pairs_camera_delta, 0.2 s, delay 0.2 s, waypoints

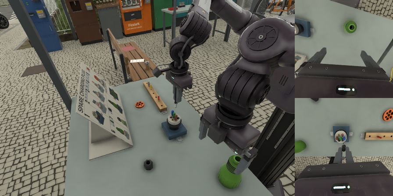R 125 0 636, 9 78 62, -41 -54 74, 10. L 192 141 410, 9 78 61, 47 51 -72, 110. Base. Camera 583, -9 -78 -62

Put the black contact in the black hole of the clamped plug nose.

R: position x=+9 y=+22 z=-10 rotation rx=-0.4 ry=+0.5 rz=+0.2 grip=-10 | L: position x=+0 y=+0 z=+0 rotation rx=+0.0 ry=+0.3 rz=+0.4 | base forward=+0 left=+0 turn_left=+0.0
